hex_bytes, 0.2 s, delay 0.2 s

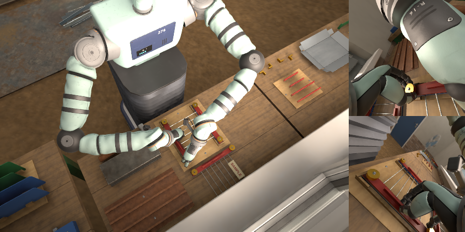R 6 969 347, 1 100 1, 86 -1 52, 1, tips 12 31 104, 18 44 105, 4 44 104. L 57 967 260, 0 100 0, 45 0 89, 17, tips 13 -24 104, 21 -52 105, 5 -54 105. Base. Camera 1001, 0 90 43, 100 0 0

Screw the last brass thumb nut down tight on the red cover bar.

800800800800800800FFF8008008008008008008008008007F47F28027FA802A64FE07FC82481B8007F180E8077EA807800800800
